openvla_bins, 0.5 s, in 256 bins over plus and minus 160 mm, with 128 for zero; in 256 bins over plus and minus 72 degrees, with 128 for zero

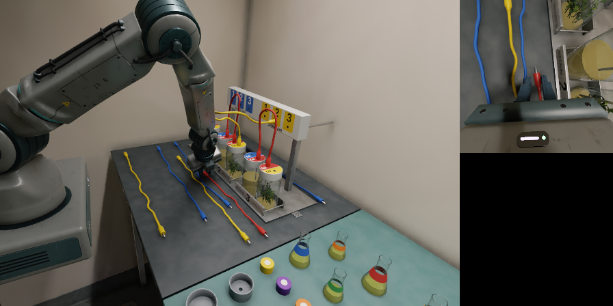R -93 72 935, -6 56 83, 86 -40 33, 21. Base. Camera 495, 6 -90 -43

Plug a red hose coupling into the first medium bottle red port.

116 132 118 144 115 144 49 128 128 128
